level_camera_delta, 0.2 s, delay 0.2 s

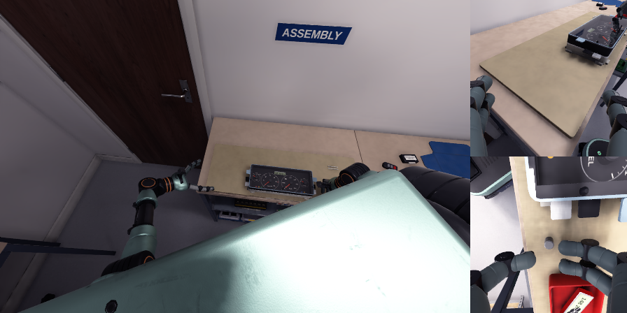R 407 794 249, 0 100 0, 13 0 99, 23, tips 0 -22 129, 12 18 130, -12 18 130. L -143 750 335, 79 42 44, 49 0 -87, 126, tips 0 75 145, 12 -74 147, -12 -74 147. Base. Head -20 60. Camera 828, 0 87 50, 100 0 0

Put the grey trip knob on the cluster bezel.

R501513500500500500489t500506501i500496501m500496501 L500500500t500500500 B500500500 E500500
